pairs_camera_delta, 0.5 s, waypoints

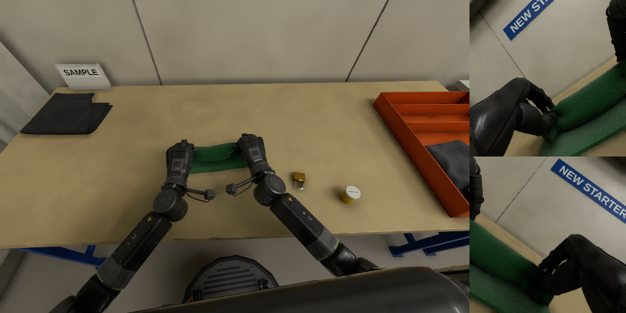R 22 -44 689, -21 -21 95, -17 -95 -25, 5, tips 17 29 125, 24 49 125, 4 51 127, -13 48 122, -28 49 110. L -156 -16 676, -1 -24 97, 0 97 24, 4, tips 17 -39 123, 22 -58 126, 4 -59 126, -13 -52 122, -28 -54 109. Base. Head -8 52. Camera 586, 0 -59 -81

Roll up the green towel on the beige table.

R: position x=+2 y=-6 z=-8 rotation rx=+2.7 ry=-0.3 rz=+0.3 grip=-5 thumb thumb_x=+0 thumb_y=+27 thumb_z=-10 index index_x=-4 index_y=-13 index_z=-6 middle middle_x=+1 middle_y=-9 middle_z=-5 ring ring_x=+0 ring_y=-1 ring_z=-1 little little_x=+1 little_y=+1 little_z=+0 | L: position x=-3 y=-6 z=-8 rotation rx=+2.7 ry=-0.4 rz=+0.4 grip=-4 thumb thumb_x=+0 thumb_y=-16 thumb_z=-6 index index_x=-1 index_y=+13 index_z=-5 middle middle_x=+0 middle_y=+7 middle_z=-3 ring ring_x=+0 ring_y=+1 ring_z=+0 little little_x=+0 little_y=+0 little_z=+0 | base forward=+0 left=+0 turn_left=+0.0
